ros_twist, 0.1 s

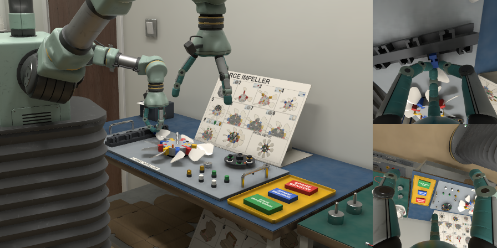R 389 -347 342, 0 0 -100, 0 100 0, 142, tips 0 -82 147, 71 41 147, -71 41 147. L 544 337 52, 0 -4 -100, 84 54 -2, 8, tips 0 17 146, 10 -7 146, -3 -5 145. Base. Camera -177 -1342 584, 43 86 -27, 89 -45 0

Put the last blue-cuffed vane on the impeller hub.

right_twist: {linear: {x: 0.000, y: 0.000, z: 0.000}, angular: {x: 0.00, y: 0.00, z: 0.00}}
right_gripper: {position: 0.142}
right_thumb: {thumb_x: 0.000, thumb_y: 0.000, thumb_z: 0.000}
right_index: {index_x: 0.000, index_y: 0.000, index_z: 0.000}
right_middle: {middle_x: 0.000, middle_y: 0.000, middle_z: 0.000}
left_twist: {linear: {x: 0.000, y: 0.000, z: 0.000}, angular: {x: 0.00, y: 0.00, z: 0.00}}
left_gripper: {position: 0.000}
left_thumb: {thumb_x: 0.000, thumb_y: -0.009, thumb_z: -0.003}
left_index: {index_x: 0.004, index_y: 0.013, index_z: 0.008}
left_middle: {middle_x: 0.000, middle_y: 0.000, middle_z: 0.000}
cmd_vel: {linear: {x: 0.000, y: 0.000}, angular: {z: 0.00}}
